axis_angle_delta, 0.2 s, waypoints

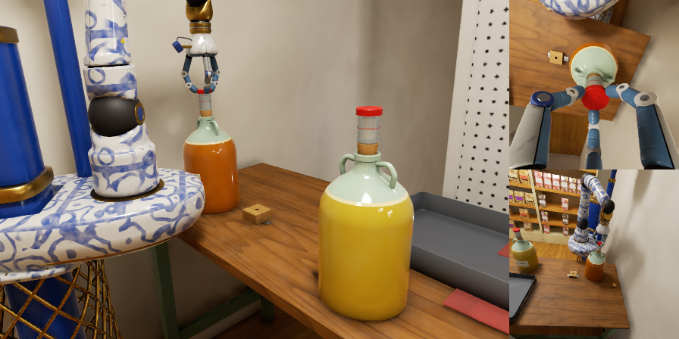R 264 277 1116, -2 0 -100, -21 98 1, 37, tips 0 -24 146, 23 14 146, -24 14 146. Base. Camera 205 -844 1208, 16 94 -30, 98 -19 -5

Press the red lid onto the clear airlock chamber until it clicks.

position: 0.0 0.0 -0.1; rotation: 0.69 -0.71 -0.10 0.1; gripper: 2.2; thumb: 0.0 1.0 -0.4; index: -1.3 -0.8 -0.5; middle: 1.3 -0.7 -0.5
base: 0.0 0.0 0.0
